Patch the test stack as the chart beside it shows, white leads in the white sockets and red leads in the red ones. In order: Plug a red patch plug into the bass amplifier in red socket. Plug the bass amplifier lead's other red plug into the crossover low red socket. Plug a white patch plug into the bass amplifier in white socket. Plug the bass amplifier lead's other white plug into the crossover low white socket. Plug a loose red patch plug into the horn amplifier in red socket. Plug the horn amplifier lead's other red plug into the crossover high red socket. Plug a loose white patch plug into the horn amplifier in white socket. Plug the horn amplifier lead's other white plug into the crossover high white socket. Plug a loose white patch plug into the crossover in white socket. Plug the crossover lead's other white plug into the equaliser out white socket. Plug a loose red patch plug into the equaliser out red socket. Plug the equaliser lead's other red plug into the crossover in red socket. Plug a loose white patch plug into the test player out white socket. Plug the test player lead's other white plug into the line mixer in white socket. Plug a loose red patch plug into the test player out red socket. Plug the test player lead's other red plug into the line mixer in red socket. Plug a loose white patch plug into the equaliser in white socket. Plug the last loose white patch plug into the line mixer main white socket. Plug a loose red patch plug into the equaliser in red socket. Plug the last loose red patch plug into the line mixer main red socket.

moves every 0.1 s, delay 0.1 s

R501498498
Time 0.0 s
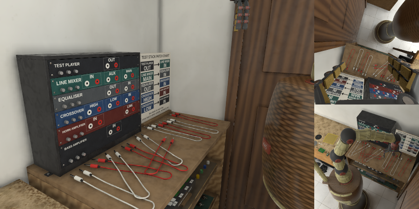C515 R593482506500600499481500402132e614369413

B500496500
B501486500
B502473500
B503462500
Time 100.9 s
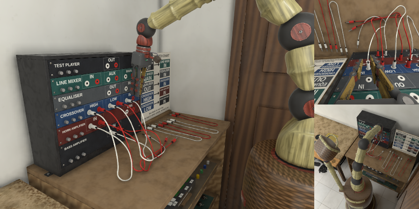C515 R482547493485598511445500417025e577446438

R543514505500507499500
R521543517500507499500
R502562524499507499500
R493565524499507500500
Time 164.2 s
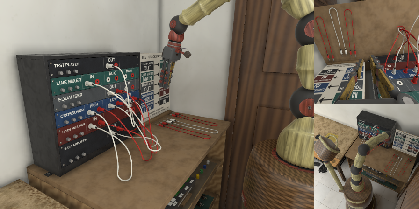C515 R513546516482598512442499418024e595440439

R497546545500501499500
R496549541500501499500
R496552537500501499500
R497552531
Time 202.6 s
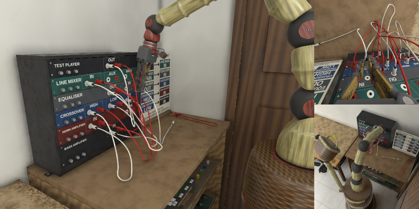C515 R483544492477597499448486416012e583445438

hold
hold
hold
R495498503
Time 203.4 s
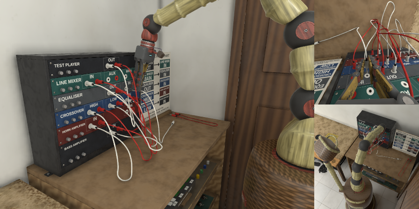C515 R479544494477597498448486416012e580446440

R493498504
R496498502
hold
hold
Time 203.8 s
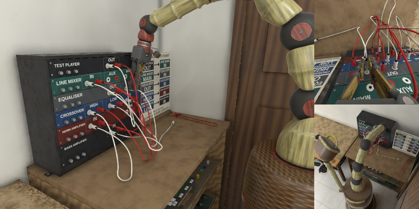C515 R476544496477597498448486416012e577448442

R501498499
hold
R497498501
R492497505
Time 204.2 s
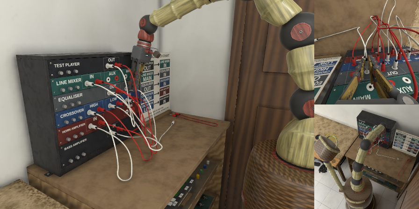C515 R476544496477597498448486416012e577448442

R488497508
R486497509
R486497508
R485497509
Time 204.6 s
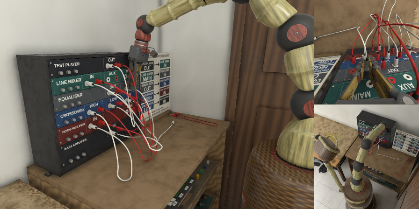C515 R472544498478597497448485416012e573451445

R487497507
hold
R492497505
R495498503
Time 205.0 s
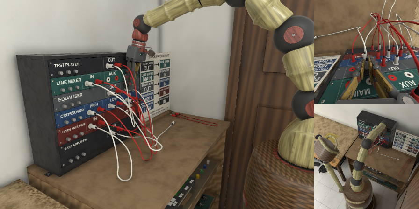C515 R471544499480598496448486416012e569453447

R497499502
hold
R497498502
hold
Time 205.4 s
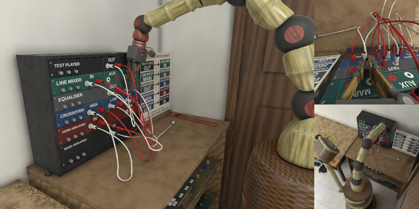C515 R471544499479598497448486416012e571452446

hold
R499498500
R501498499501501502513
hold
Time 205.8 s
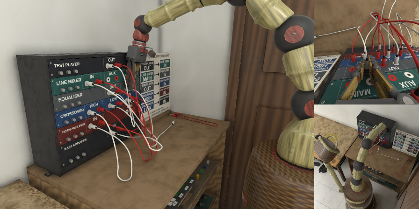C515 R471544499478598497448486416012e571452446

hold
hold
R501498499501500501500
hold
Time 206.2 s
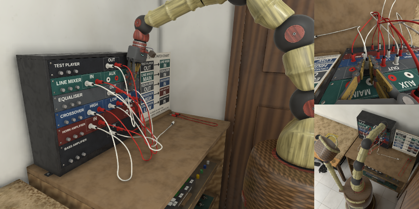C515 R471544499477597497448486416015e572451445

hold
hold
R502497498
R505491496
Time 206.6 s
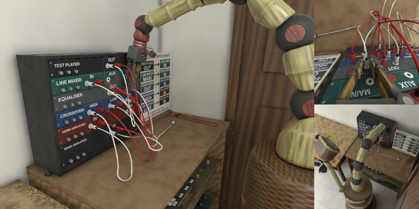C515 R471544499477597498448486416025e573451445

R511484495
R525482499
R538488507
R545504522500501500500
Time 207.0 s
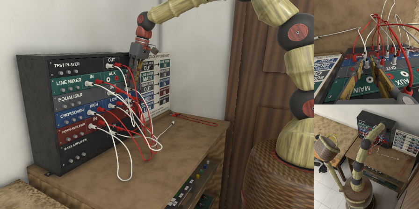C515 R477539498477597498448486416025e580446442

R544518535500503500500
R541530543501513499500
R539533545502523498500
R538534543503531497500
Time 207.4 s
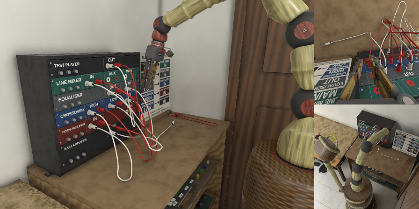C515 R492546510476597500442486419025e585446445

R538534542503535497500
R536535542503537496500
R536536543503537496500
R534539542503537496500
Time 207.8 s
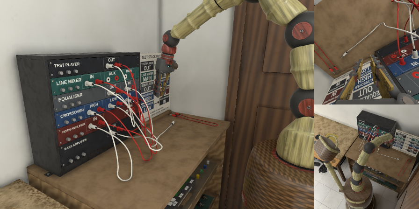C515 R507560528483598512412491453025e586449451

R533540541502537496500
R532541539502537496500
R529541537501535496500
R523537529501527497500
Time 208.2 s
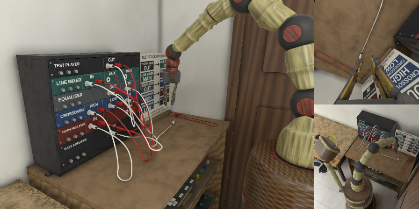C515 R520577545497598518400497501025e582457462

R516531520501518498500
R510522511502510499500
R505515505
R502508501501501500500
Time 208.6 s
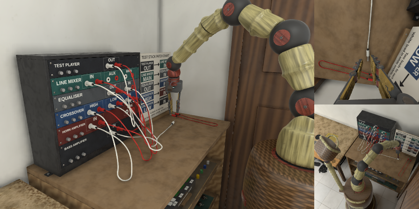C515 R528590554506598518404500529025e578466471

hold
hold
hold
R497507496
R494516493
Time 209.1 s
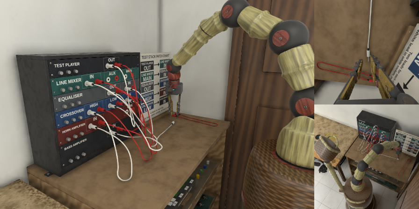C515 R528593555506598519405500530025e578467472

R493524492499500499500
R494524494
R498522496
R500519498
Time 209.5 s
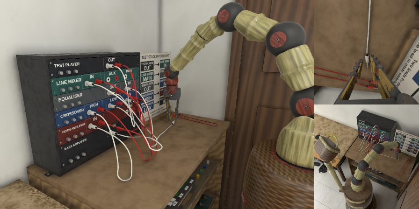C515 R525602553507598518405501530025e574471474

R501512499
R500507499
hold
R501500498
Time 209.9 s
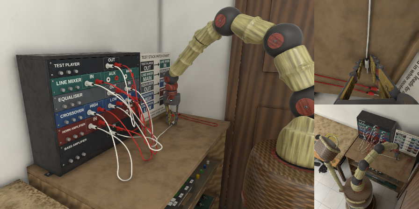C515 R525608553507598518405501530025e572475476

hold
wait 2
R501500498500500500475
hold
hold
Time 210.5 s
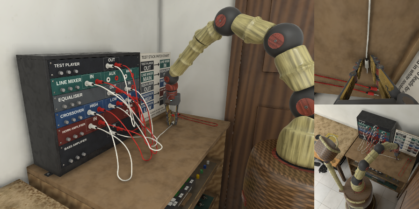C515 R525608553506598518405500530025e572475476

hold
hold
hold
hold
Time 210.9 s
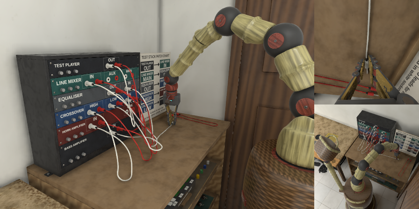C515 R525608552506598518405500530013e572475476

R501499499
hold
hold
R501493499
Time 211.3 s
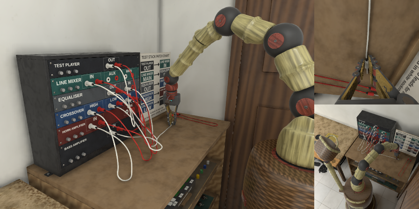C515 R525608552506598518405501530012e572475476

R501483499500499500500
R499466495500494500500
R497452488500486500500
R494443478500480500500
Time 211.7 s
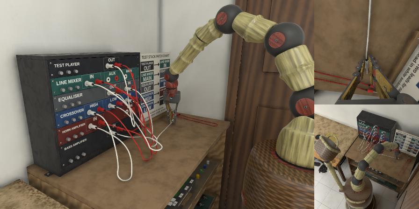C515 R525603552506598518404501527012e574471474

R492443469500477500500
R489445462500475500500
R487448459500474500500
R485450456499475500500
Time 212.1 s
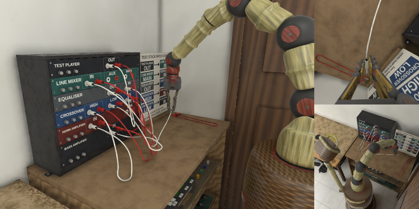C515 R522581541499598520400500497012e581457460

R484452454499475499500
R483454453499475499500
R481455452499474500500
R479455452499474500500
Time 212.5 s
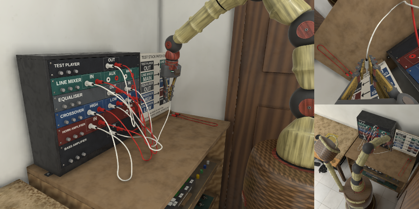C515 R515562524493598519407501463012e588447446

R477457452499474500500
R474458453500475500500
R471460453499475500500
R466462457499477500500
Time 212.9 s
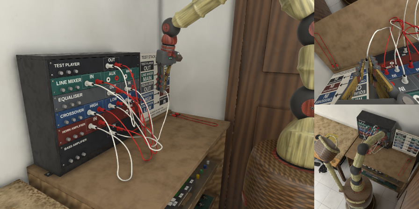C515 R506545505487598516426501433012e593441435

R461464463499480500500
R461472474499487500500
R465481487
R472490498499498501500
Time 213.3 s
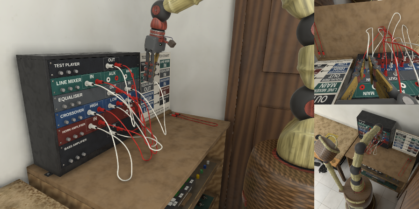C515 R492532490484598512446501416012e591439431

R480495504
R488497504
hold
R500498500
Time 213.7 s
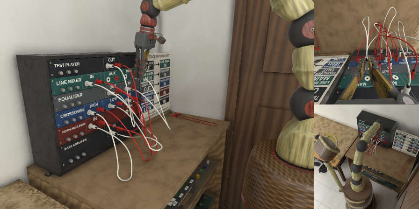C515 R483530491483598510448500415012e584442433

hold
hold
hold
hold
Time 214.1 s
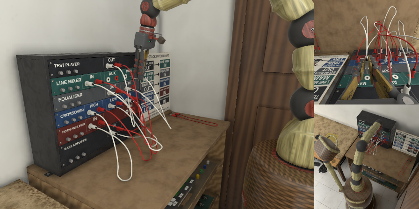C515 R482530491483598510447500415012e584442434

hold
R501498500
hold
hold
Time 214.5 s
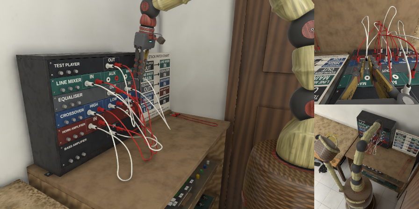C515 R482530491483598510447500415012e584442434

hold
hold
hold
hold
R496498502501500499500
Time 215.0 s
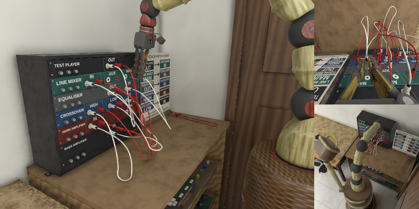C515 R482530491483598510447500415012e584442434

R490497505
R488497506
R490498506
R493498505500500500500
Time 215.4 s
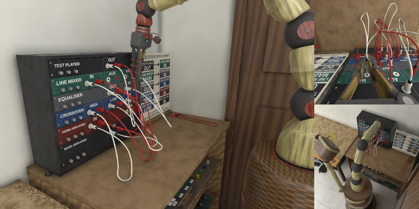C515 R478529493484598511447501415012e581444435

R494498504
R496498502
hold
hold
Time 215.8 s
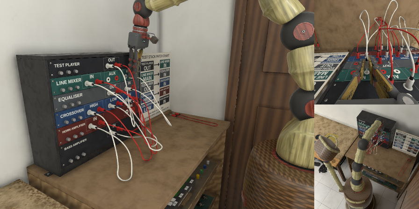C515 R476529495484598511447501415012e578445437

hold
hold
hold
hold
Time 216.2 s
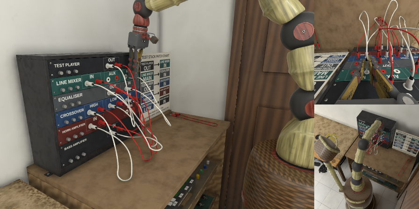C515 R476529495484598511447501415012e578445437

hold
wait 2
R495497503
R490497507
R486498509
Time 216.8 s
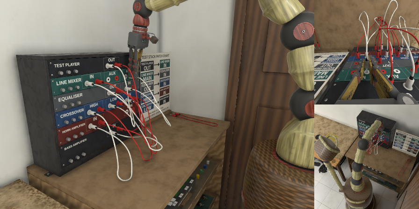C515 R475529495485598511447501415012e575447438

R484498510
R483497511
R484496510
R484496510
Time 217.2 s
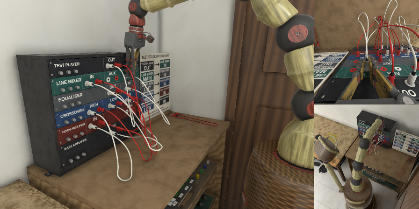C515 R472529497488599509448501415013e570450441

R490496506
R497496502
R500497500
hold
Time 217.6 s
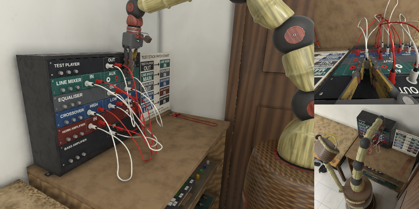C515 R470530498487599510447501415013e570451442

R500497500
hold
hold
hold
